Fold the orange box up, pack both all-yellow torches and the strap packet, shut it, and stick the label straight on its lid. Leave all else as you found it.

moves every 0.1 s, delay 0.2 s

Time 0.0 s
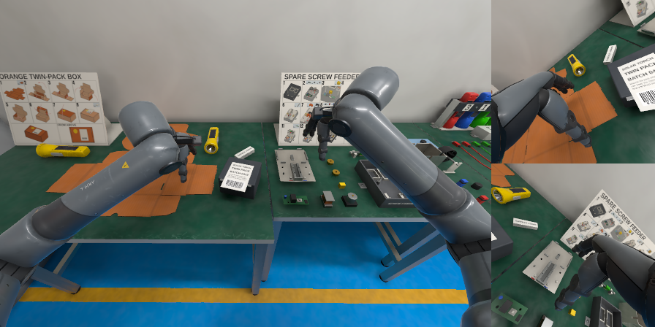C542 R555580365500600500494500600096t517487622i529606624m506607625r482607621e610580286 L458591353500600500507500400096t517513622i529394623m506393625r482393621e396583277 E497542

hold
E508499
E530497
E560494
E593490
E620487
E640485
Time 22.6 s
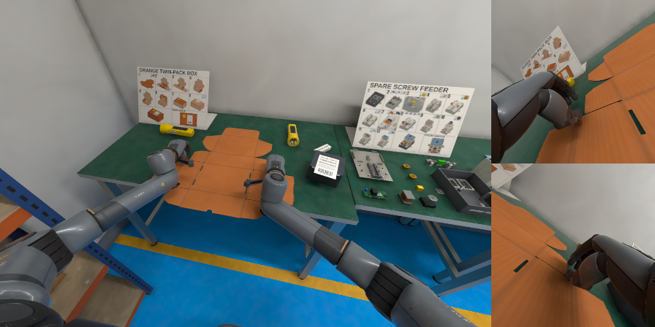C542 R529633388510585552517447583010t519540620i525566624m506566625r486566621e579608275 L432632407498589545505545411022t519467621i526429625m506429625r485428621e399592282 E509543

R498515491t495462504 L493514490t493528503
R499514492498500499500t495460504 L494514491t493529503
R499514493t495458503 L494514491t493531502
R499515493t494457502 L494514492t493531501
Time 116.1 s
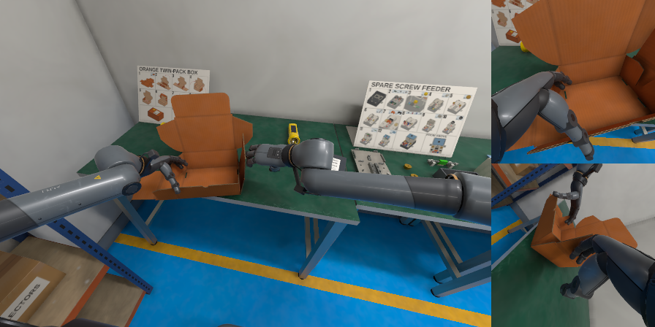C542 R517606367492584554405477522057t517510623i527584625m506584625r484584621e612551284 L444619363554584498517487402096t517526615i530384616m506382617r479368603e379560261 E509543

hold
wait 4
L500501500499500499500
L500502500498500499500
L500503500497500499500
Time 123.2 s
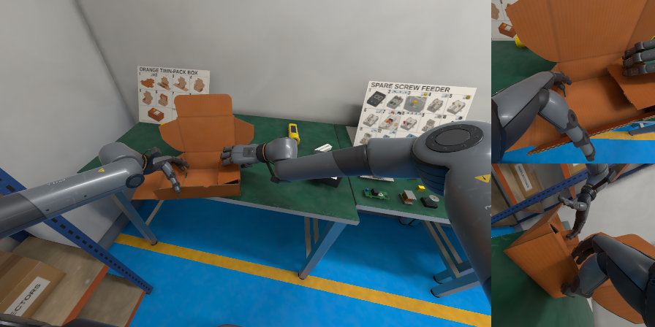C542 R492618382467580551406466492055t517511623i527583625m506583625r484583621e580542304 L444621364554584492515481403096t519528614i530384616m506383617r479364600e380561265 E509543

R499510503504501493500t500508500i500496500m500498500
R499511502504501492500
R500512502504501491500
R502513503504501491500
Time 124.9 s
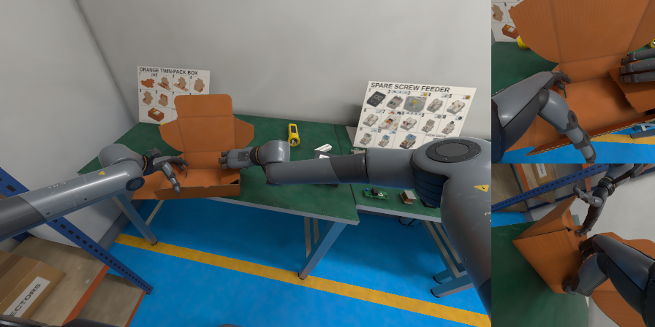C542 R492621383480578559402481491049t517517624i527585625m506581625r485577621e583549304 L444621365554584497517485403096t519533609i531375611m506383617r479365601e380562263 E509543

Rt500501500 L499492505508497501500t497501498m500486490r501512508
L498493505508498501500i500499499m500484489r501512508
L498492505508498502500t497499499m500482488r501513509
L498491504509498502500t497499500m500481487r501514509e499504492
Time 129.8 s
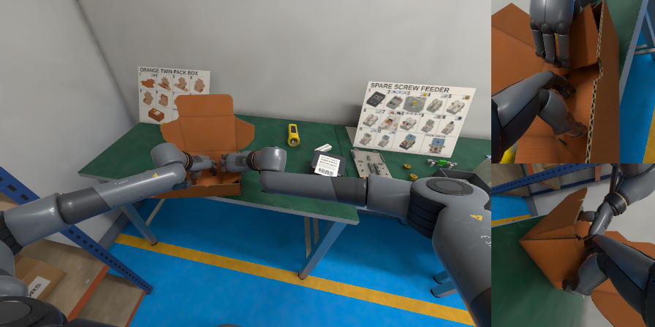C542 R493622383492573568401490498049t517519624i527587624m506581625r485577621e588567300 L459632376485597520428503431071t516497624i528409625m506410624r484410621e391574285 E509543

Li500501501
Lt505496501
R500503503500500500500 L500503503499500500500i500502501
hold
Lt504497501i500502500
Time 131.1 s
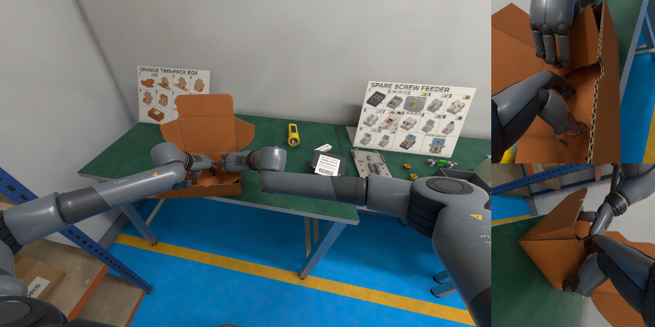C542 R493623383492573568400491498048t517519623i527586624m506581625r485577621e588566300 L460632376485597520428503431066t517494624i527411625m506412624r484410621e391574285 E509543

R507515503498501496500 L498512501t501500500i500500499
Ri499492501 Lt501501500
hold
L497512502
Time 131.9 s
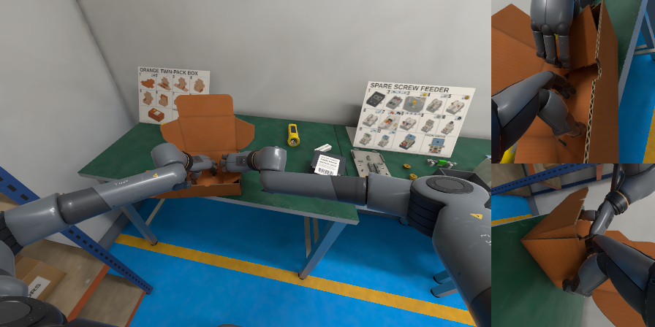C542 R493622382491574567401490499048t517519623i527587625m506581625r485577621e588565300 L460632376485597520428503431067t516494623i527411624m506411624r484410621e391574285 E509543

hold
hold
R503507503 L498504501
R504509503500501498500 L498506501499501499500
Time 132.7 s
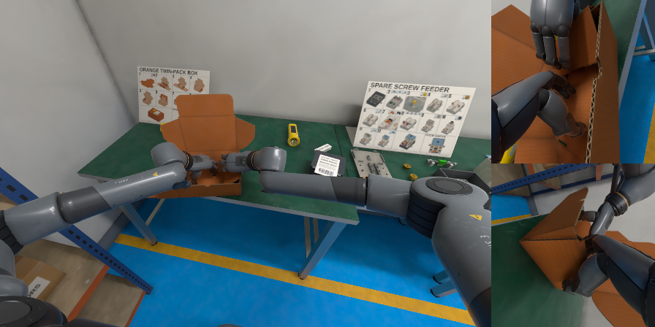C542 R493623383492573568400491498048t517519623i527586625m506581625r485577621e588566300 L460632376486597520426503432067t516494623i527411624m506411624r484410621e391573285 E509543

R506515504499501496500 L496512501499501499500
Lt500502501i500500501
hold
hold
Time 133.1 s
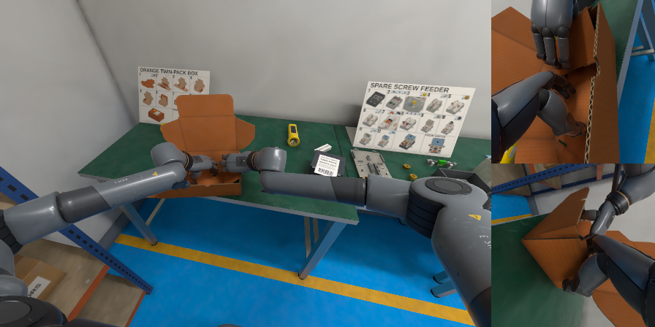C542 R494623383493573568400491498048t517519623i527587625m506581625r485577621e588566300 L460632376486597520425503434066t516493623i527410625m506411624r484410621e390573285 E509543

hold
R500503504499500500500 L500503503
hold
R501504503 L499503503500500500500
hold
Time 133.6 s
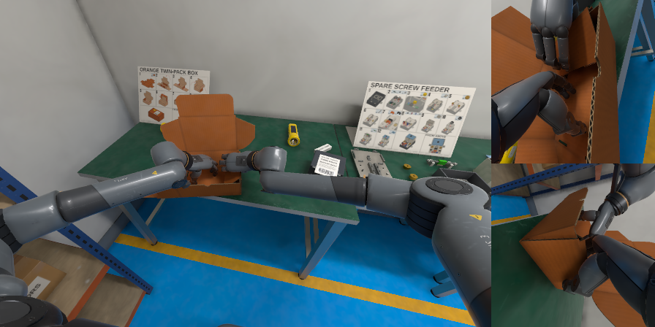C542 R493623382491574567401490498048t517518623i527584625m506581625r485577621e588566299 L460631376486597519425503434068t516495624i527411625m506411624r484410621e391573284 E509543

Rt500502500 L499503501
Lt500499500
R504507502500501498500 L498505501t500495500i500503500m500501500
R505510502500501497500 L497509500501499500500t500494500
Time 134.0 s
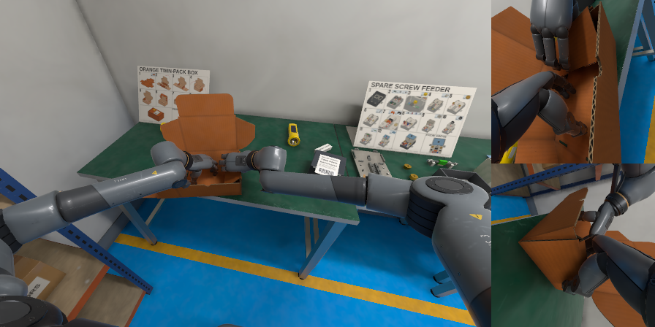C542 R493623382492573567400490498048t517518623i527584625m506581625r485577621e588566299 L460631376486597520425503434069t517496624i527411625m506411624r484410621e391573284 E509543

R506512502500501496500 L497511500
R506513502499501496500 L497512501499500500500t501497500i500501500
R506514503 L497513502t501499500m500499500
Lt501500500i500501500
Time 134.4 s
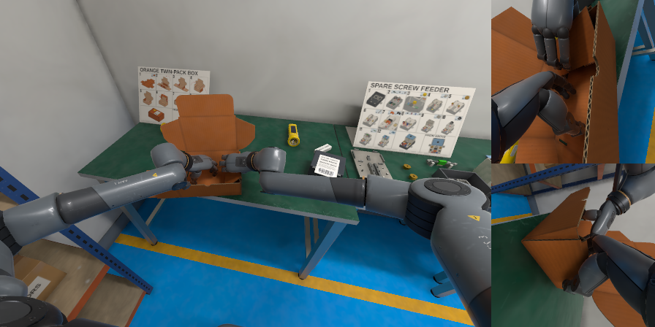C542 R494623383493573568400492499048t517519623i527586625m506581625r485577621e588567300 L460632376486597521426503433066t516494624i527412625m506412624r484410621e391573285 E509543

Lt501500500i500499500
Rt500499500 Lt501501500
hold
hold
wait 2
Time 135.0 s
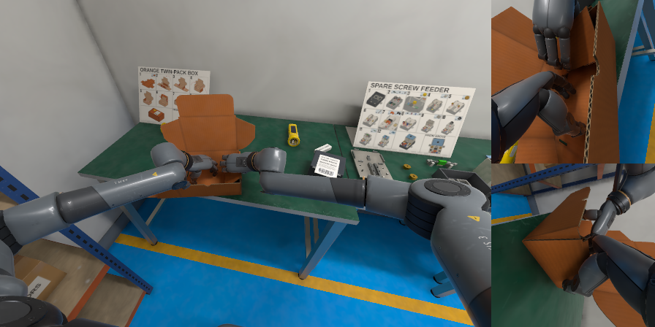C542 R494624383493573568400492499049t517519623i527587625m506581625r485577621e588567300 L460632376486597521425503433067t516494623i527412625m506411624r484410621e391573285 E509543

hold
Lt501501500
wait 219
R505511503 L498506503
R505510503t500499500r500501500 L498499504t501502500m500499500
R505509503t500496501i499493500r500503500 L499491504500499500500t501506500i500495500m500496500r500497500
R506508502t500494501i499494500m500501500r500504500 L501484503t500511500i501490500m500490500r499491500
R506507502t500494500r500504500 L501481501t500510500i501490500r499491500
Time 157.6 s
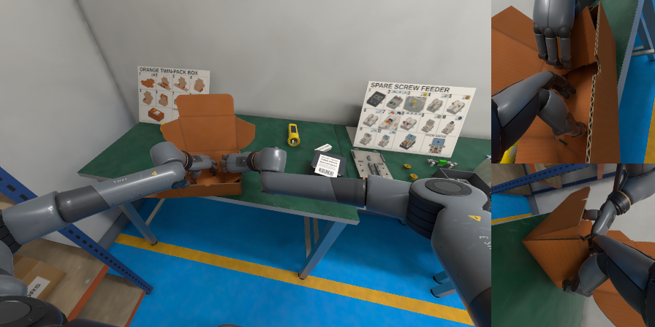C542 R494623382493573568400492499049t517518623i527587625m506581625r485577621e588566299 L460631376486597520426503433069t517495623i527411625m506410624r484410621e390572284 E509543

R505506502i499493500 L501480501t500501500i500500499m500499500r500500499
R503503502t500498500i499494500 L500480501t500502500i500499500m500498500r500498500
R503502501i499493500 L498481500499499499500t500507499i501494499m500493500r499493500
R503501501i499493500 L497484498498498498500t500513496i501486496m500486498r499486498
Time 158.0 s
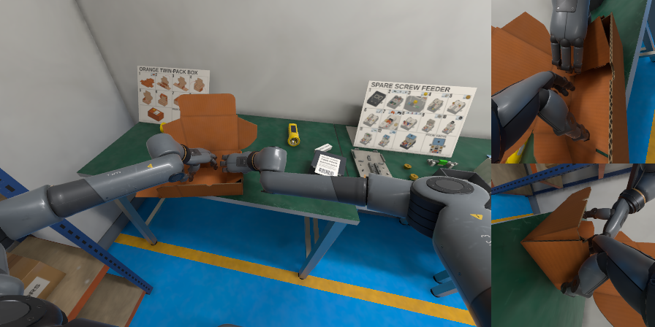C542 R494624382494574567400493499055t517512623i527585624m506582625r484581621e588565299 L460622376486597520426503433084t517503623i528404625m506403624r483404621e389568284 E509543

R502501501i499492500 L496485497498498498500t500513495i501487495m500486496r499486496
R502501501 L495485497498498498500
Ri499493500 L494486497497497498500
Ri499493500 L494487496497497498500
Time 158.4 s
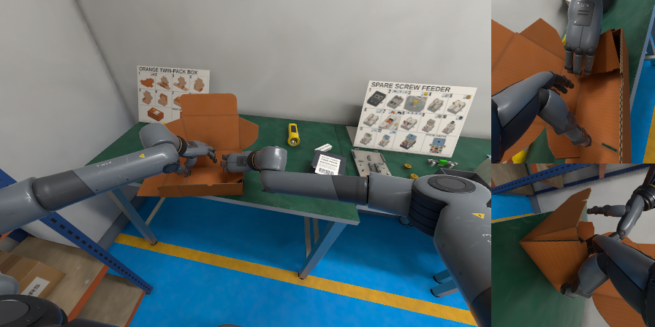C542 R495623382495574567400494499055t517511624i527583625m506582625r484582621e588565299 L458614375488598517428504430096t517518619i530388620m506388621r481388618e387563283 E509543

L494486496498497497500
Rt501501500i499493500 L494486496498497497500
L493487496497497497500
L493489497497496497500
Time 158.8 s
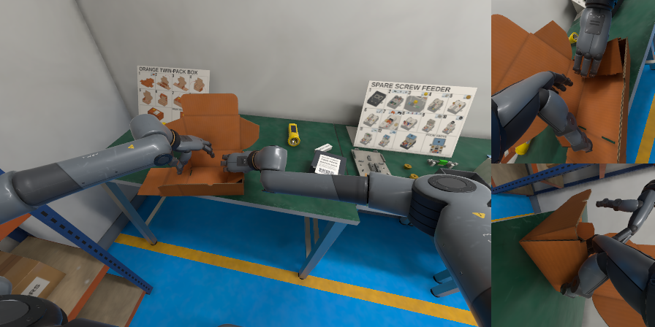C542 R495623382495574567400494499054t517511624i527582625m506582625r484582621e588564299 L455608373492599513432504427096t517519618i530387620m506386621r481386617e385558280 E509543

Rt500502500 L494491497498494495500t500503498i500497498m500497498r500498498
L493494497500490492500t500509496i501492494m500492494r499492494
L493498497501488489500t500513492i501487491m500489492r499490493
L492502497502485487500t501514491i502487490m500487490r499487490
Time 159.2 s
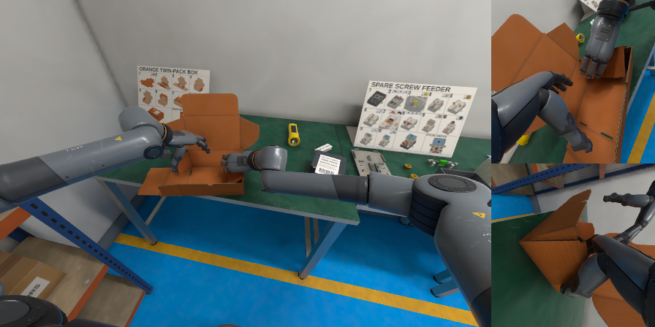C542 R495623382494574567400494499053t517512624i527582625m506582625r484582621e588564299 L453604371497599510438506422096t516521617i530386619m506385620r481385616e383554276 E509543

L492504497503483485500i501490492m500490492r499490492
Ri499493499 L493505496503483484500r499493494
L493506496503484485500t500503497
L493506497503483485500m500499499e495518480
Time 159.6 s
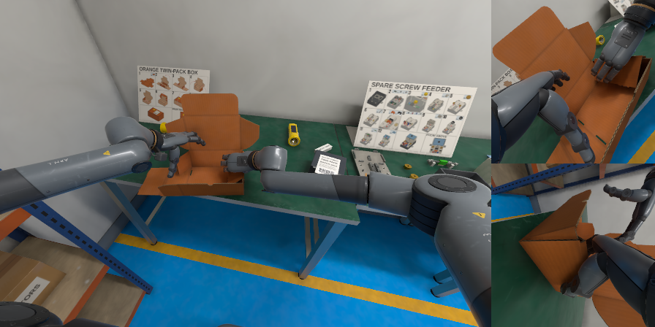C542 R495623382494574567400494499053t517512624i527582625m506582625r484582621e588564299 L450604370515598516461520410096t517535609i532371608m506371609r480371606e380552267 E509543

L493506496503483484500e497534477
L493505496503483484500t500501498e501547475
Rt499501500 L492506497503482485500
L493506497503482485500
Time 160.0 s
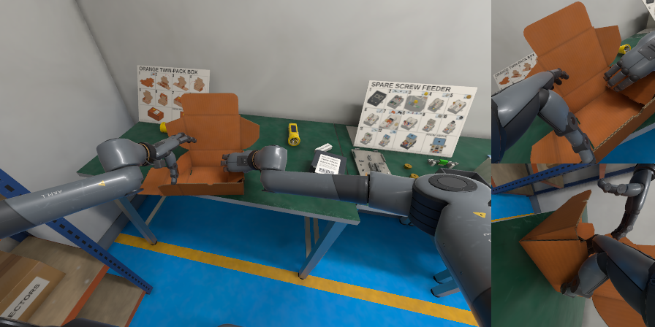C542 R495623382495574567400494499053t517512624i527581625m506582625r484582621e588564299 L448606368532591526490531405096t517536608i532370607m506369607r479369604e379565257 E509543

L493508497502484486500
L495515499501489490500
Rt500501500 L498520502501494494500
L500515502
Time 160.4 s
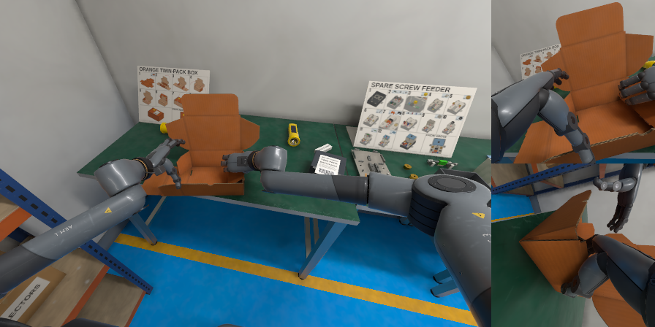C542 R495624382495574567400494499053t516512624i527581625m506582625r484582621e588565299 L445610368543581540522533408096t517536607i532370607m506369607r479369604e385587248 E509543

L500506501500499500500
L500502500
Lt499501499
L500502501500500500500t499500500i500501501m500501501r500501501
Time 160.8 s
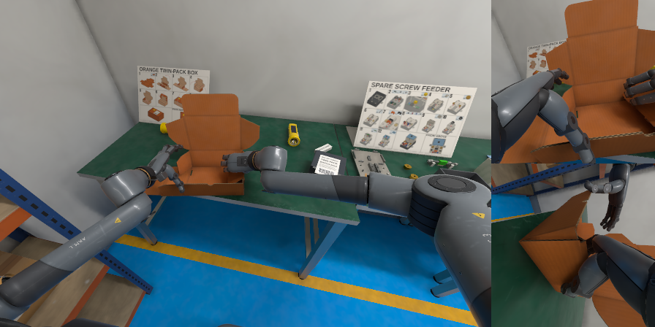C542 R495624382495574567400494499053t516512624i527581625m506582625r484582621e588565299 L445614368543580541526533409096t518536607i532370607m506369607r479369604e388591247 E509543

Rt501501500 L500504502496500499500
Ri499494500 L500507503491500497500t499498501i500502502m500502502r500502502
R500501501 L500508503490500497500t499497502i500503501m500501500
L500507503490500498500t499495504i500503502r501506505
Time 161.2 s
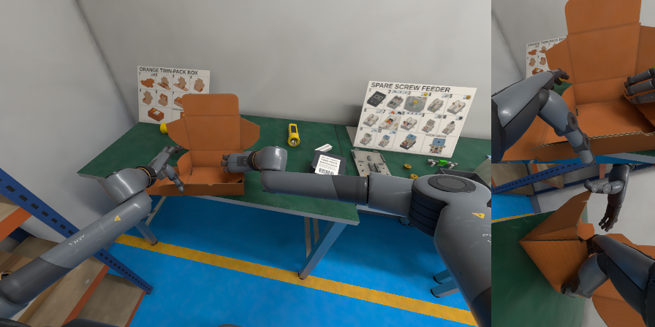C542 R495624382495574567400494499053t517512624i527581625m506582625r484582621e588565299 L445616368546582534526524407096t517537606i532372608m506371609r480371605e386588249 E509543

L500506502491501498500t499495504i500503502m500501501r501506505e492481513
Ri500495500 L500505501491502498500m500501501
Ri500496500 L501504501492502498500i500502501
L501505500492502498500t500496502i500502501m500503502r500502502
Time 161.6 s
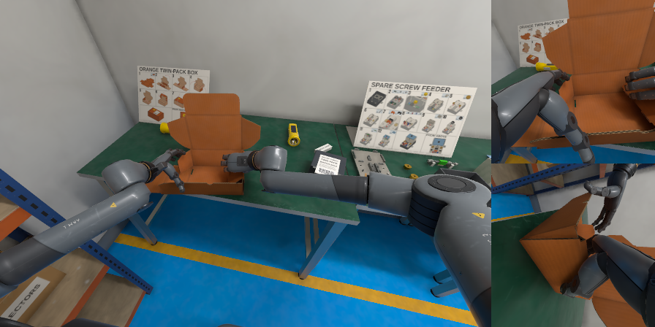C542 R495623382495574567400494499053t517511624i527580625m506582625r484582621e588564299 L445617368549584523525511404096t517533609i531375610m506370608r480376610e383579255 E509543

Rt499502500 L501507499493502498500i500502501
Ri500497499 L501508499493501498500t500497502i500502502r500502501
L501509499493501499500t500497502i500502502m500507505
Rt499503500 L501509499494501499500t500496502i500503502m500509506
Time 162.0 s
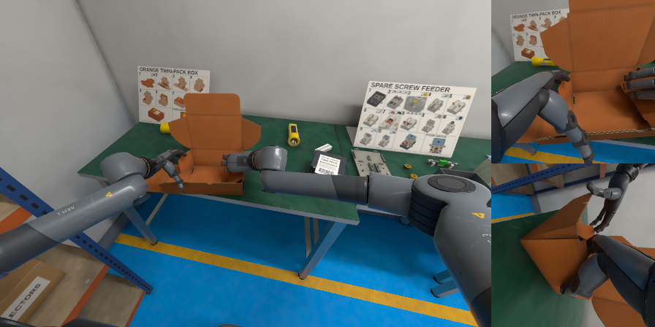C542 R495623383495574567400494499053t517511624i527580625m506582625r484582621e588565300 L445617368551585517524505403096t517530611i531377611m506366606r480378612e381575258 E509543

Lt500496503i500503502m500510507r500501501
Ri500498500 Lt500496503i500503502
Rt500503500 L500501502500500500500t500496502
Lt500496502i500502501m500511507
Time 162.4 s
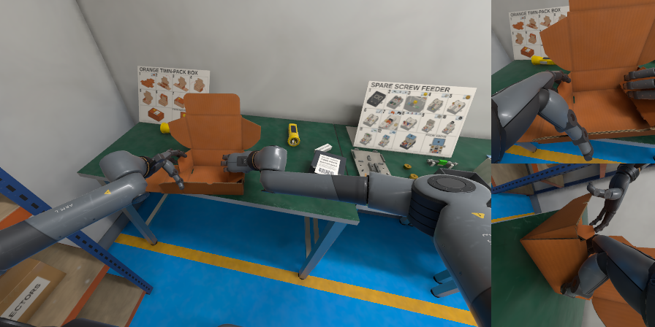C542 R495623383495574567400494499053t517511624i527580624m506582625r484582621e588565299 L445617368550585516524504403096t517525615i531380614m506366606r481379613e381574258 E509543

R500501501500500500500i500498500 Lt500496502i500502501m500507504r500501501
Rt500503500 Lt499500500i501500500m500502502r500502501
Ri500499500 Lt500503499i500499500
L500501500t500503499
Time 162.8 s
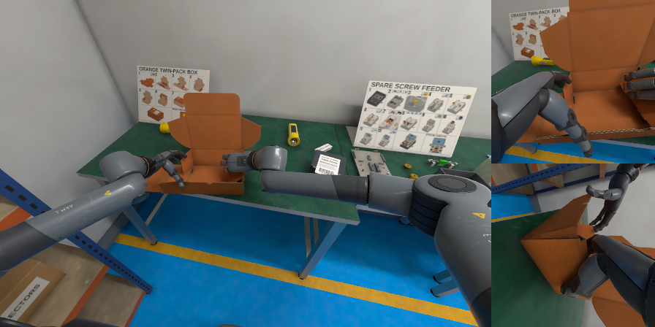C542 R495623382495574567400494499053t517512624i527581625m506582625r484582621e588565299 L445617368550585516524504403096t517523615i530382615m506377613r481381614e381574258 E509543

R499501501t500503500 Lr500501501
R499501500 L500501499499500500500t500499501i500501500m500501501
R498500499500499500500 L501504498497500499500t500498502i500501501
R498499499 L501505497496501499500t500497502i500502501m500502501
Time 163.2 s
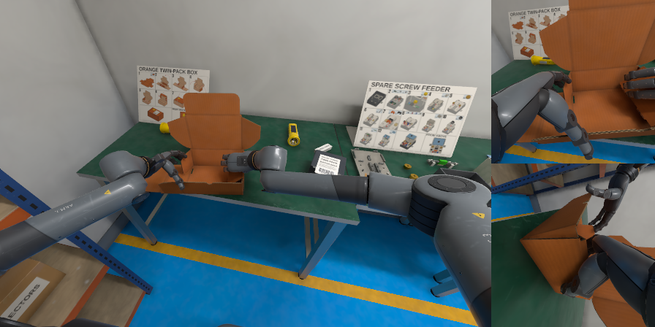C542 R495623382495574567400494499053t517512624i527581624m506582625r484582621e588565299 L445617368551585515524502403096t517524617i530382615m506377614r481382614e381574258 E509543

L500504498497501499500t500496502i500504502m500504502
L500501499498500499500t500494503i500505503m500504503
R500499500500500501500i500499501 L501500499499500500500t500494502m500504502
Lt500494502i500503502
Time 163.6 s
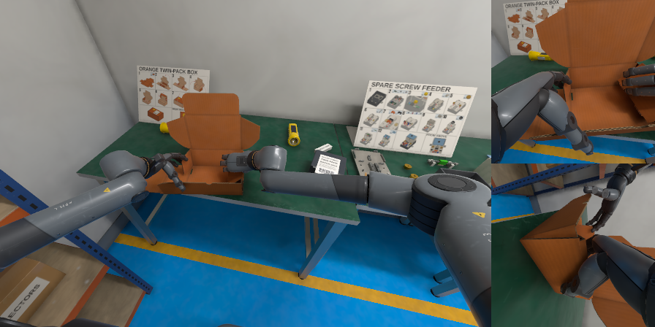C542 R495623382494574567400494499053t517512624i527581625m506582625r484582621e588564299 L445619367552585511523498403096t517520619i530385617m506380616r481382615e381573258 E509543

Lt500494502i500504501m500503501
Ri500498500 Lt500493502i500504502m500503502
Lt500498501i500501501r501505503
Ri500498499 Lt500501499i500501502m500503503r501507504
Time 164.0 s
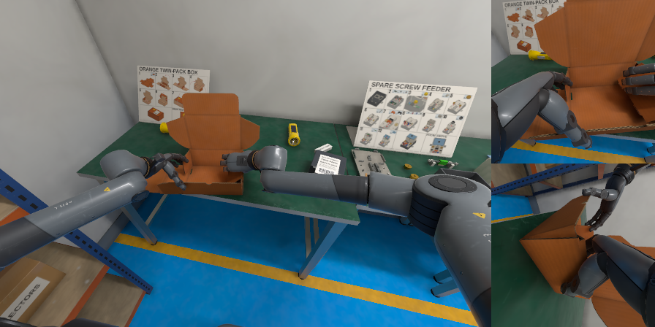C542 R495623382494574567400493499053t517512624i527582625m506582625r484582621e588564299 L445619367552585511523498403096t517513621i530390620m506384618r481382615e381573258 E509543

Lt500501499r501508505
Lm500503502
Lt500507497i500497499m500499500r500498499
Lt500504499i500499500m500499500r500497498
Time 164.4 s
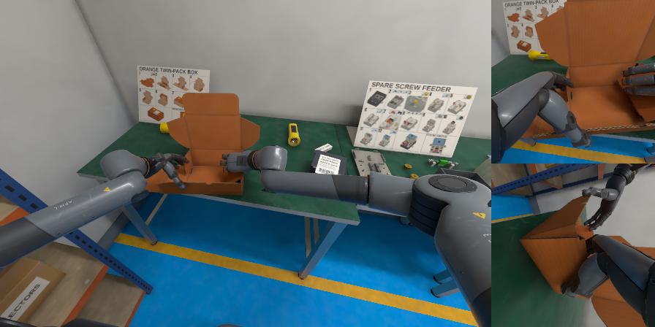C542 R495623382494574567400493499053t517512624i527581625m506582625r484582621e588564299 L445619367552585511523498403096t517513620i529390621m506386620r482390620e381573258 E509543

R500500499 L500500500499500500500t500504499i500499500m500502502
L500501499498500499500
L499501499498499499500t500500501i500501501m500502501
L499501499t500497502i500503502m500505503r500504502
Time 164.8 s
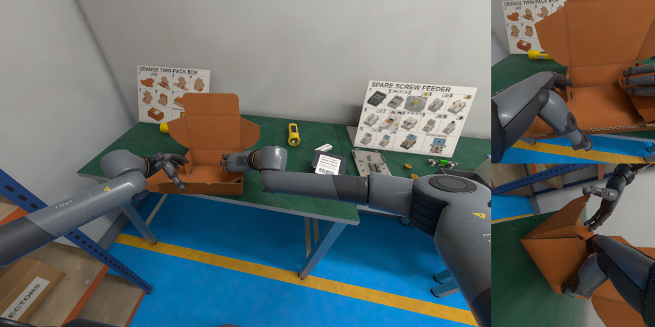C542 R495623382494574567400493499053t517512624i527581625m506582625r484582621e589565299 L445619367552585510523497403096t517518619i530389621m506386621r481387618e381572259 E509543

Rt499502500 L499502499498499500500t500493502i500505502m500504501
L499502499498498500500t500485504i499510503m500508502
L499502499498498499500t500499500i500501500m500505501r500501501
L499502498498499499500t500502499i500498499m500502500r500501501
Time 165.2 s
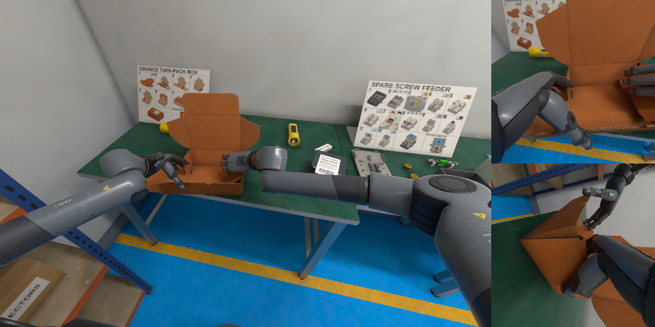C542 R495623382494574567400493499052t517512624i527581625m506582625r484582621e589565299 L445619366552585509525495403096t517512622i529395623m506388622r482391620e381572259 E509543

Rt500501500 L499502499498499500500t500499500i500499500m500501500r500505501
R500500500 L500502500498499500500t500494502m500504502r500499500
Lt500493502i500502501m500505502r500499500
Lt500494502i500504501r500504500
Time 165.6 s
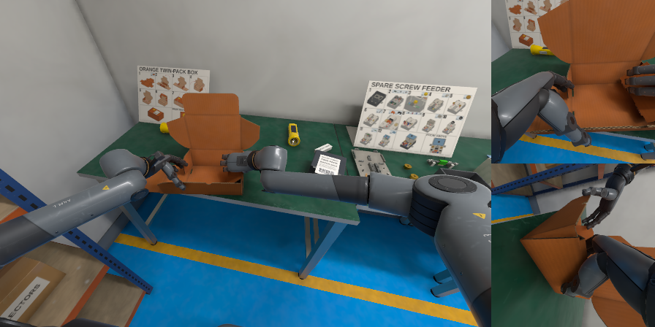C542 R495623382494574567400493499053t517512624i527581625m506582625r484582621e589565299 L444620366553585508527492404096t517510622i529396624m506391623r482392620e381572259 E509543

Lt500494502i500505502m500503501r501507501
Lt500492503i499508502m500507501r501510501
L500500500t500503500i500499500m500504501r500501500
Lt500511496i501492497m500496499r499493499
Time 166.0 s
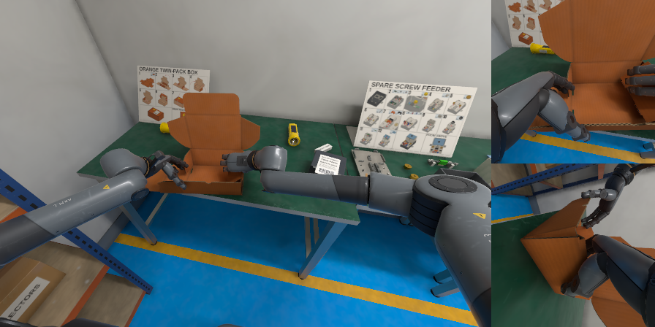C542 R495623382494574567400493499053t517512624i527581625m506582625r484582621e589565299 L444620366553585508527492404088t517504625i528402626m506397625r483400621e381572259 E509543

Lt500515495i501490497m500493499
Lt500510497r499494499
Rt500501499 Lt500502499
hold
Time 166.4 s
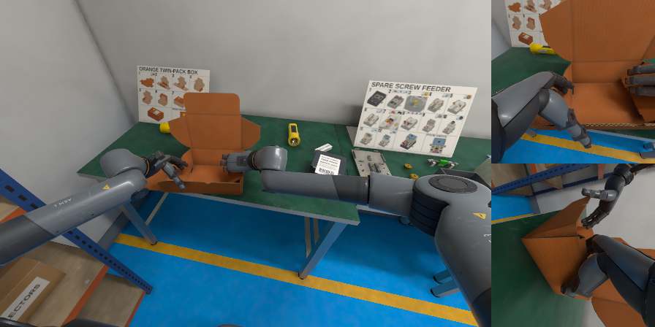C542 R495623382494574567400493499053t517512624i527581625m506582625r484582621e589565299 L444620366553585508527492404096t517517620i529392623m506392624r482392620e381572259 E509543

Ri500499501 Lt500498501
L500499500
hold
hold
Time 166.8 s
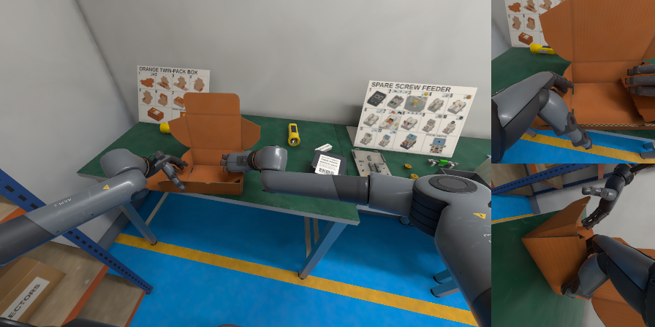C542 R495623382494574567400493499053t517512623i527581625m506582625r484582621e589565299 L444619366553585508527492404096t517515621i529392623m506391624r482392620e381572259 E509543

Rt500502501
Ri500500499
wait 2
R500500500 L500500499
R500499499i500499500 L500498498
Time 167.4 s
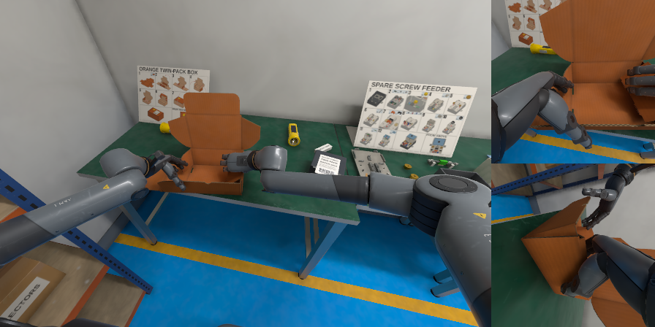C542 R495623382494574567400493499053t517512624i527582625m506582625r484582621e589565299 L444619366553585508527492404096t517515621i529392623m506391624r482392620e381572259 E509543

Rt501501500 L501498498
L500499498
L500500499
Ri500498500
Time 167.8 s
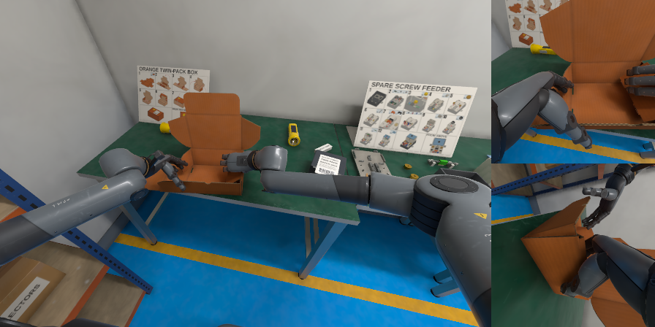C542 R495623382494574567400493499053t517512624i527582625m506582625r484582621e589564299 L444619365553585508527492404096t517515621i529392623m506391624r482392620e381571258 E509543

hold
Rt500501499 L500497499501502500500t500505497i501495497m500496497r500495498
L499493497503507500500t500506496i501494496m500494496r499494497
Rt499501500 L498490496505510501500i501494496
L498490496506511501500
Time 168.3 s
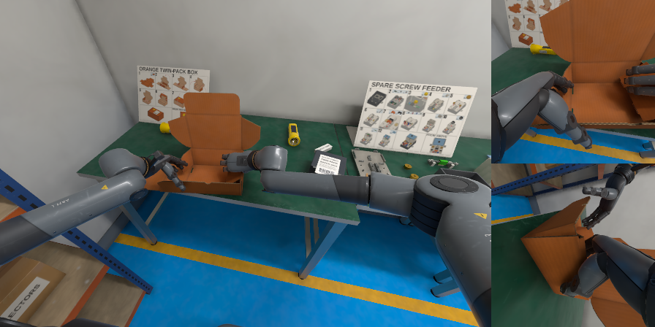C542 R495623382494574567400493499053t517512623i527582625m506582625r484582621e589564298 L445618365553585507525493403096t517517620i529391622m506389622r482389619e380569258 E509543

L499491497505509500500t500503498i501492495m500497498r500497498
L500492498504507500500t500509497i501490494m500492495r499493494
L500493499503505501500t500511492i502487490m500489492
L501494500502503501500t500510493i501488492r499492494
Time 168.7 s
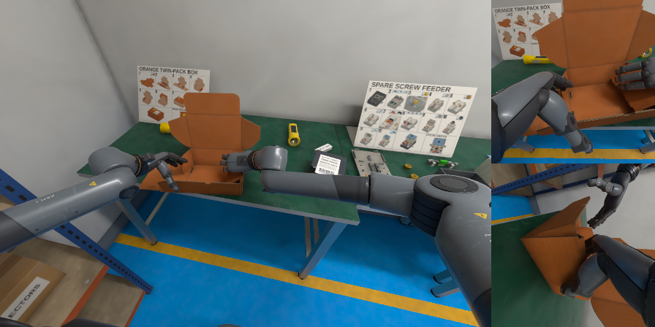C542 R495623382494574567400493499053t517512624i527582625m506582625r484582621e589564299 L444614363553584506509502400096t517522617i530386620m506383618r481383615e378563256 E509543

L502495501502501500500t500505494i501492493r499494496
Ri500498500 L502494502502501500500i500497496
L501495502502501500500
L502495503502501500500
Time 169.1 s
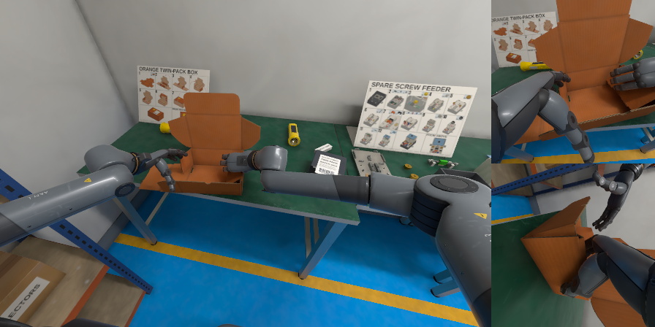C542 R495623382494574567400493499053t517512624i527582625m506582625r484582621e589564299 L444611364553585507506505400096t517532610i531375611m506374612r480375609e378561256 E509543

Rt500502499 L502497506502501500500t500505497i501495496m500495496r499495495
L503499510501502500500i501495496
L503501513501502500500t500504497
L503502516501502500500
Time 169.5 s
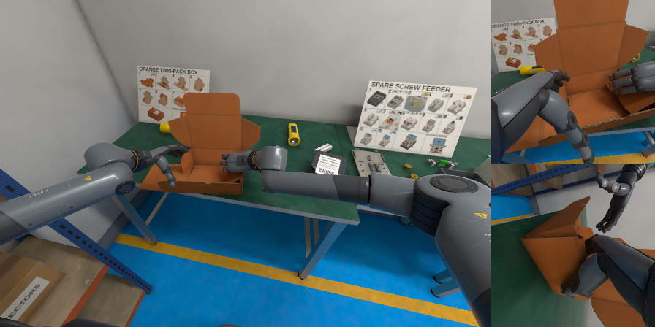C542 R495623382494574567400493499053t517512623i527581625m506582625r484582621e589564299 L445610366553585509504507400096t517534608i531373609m506371610r480372606e379562258 E509543

L503504514500501500500
Rt500501500 L502507507498500500500
Rt500501501 L500509502497500500500
L500509500497500500500
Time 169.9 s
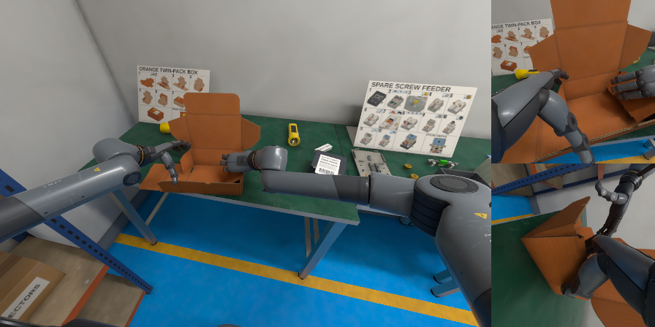C542 R495623382494574567400493499053t517512623i527581625m506582625r484582621e589564298 L446612372553585507502507400096t517537606i532370607m506369608r480370604e380565263 E509543

L500508499497501500500
L501508499496501500500
L501507499496501500500
L501507498497501500500
